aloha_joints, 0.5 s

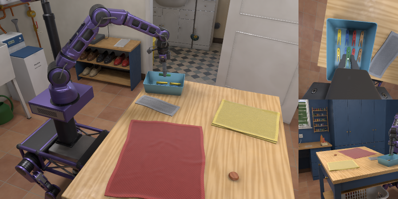R joints -41 37 0 81 -3 57 32, 478 377 961, 10 2 -99, 17 -99 -1, 14. Torso joints 87. Camera 837 -842 1626, -29 78 -56, 94 35 0
[-0.712, 0.644, -0.005, 1.411, -0.054, 0.997, 0.563, 0.17, 0.087]

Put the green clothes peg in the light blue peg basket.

[-0.711, 0.771, -0.003, 1.364, -0.057, 0.916, 0.561, 0.14, 0.087]
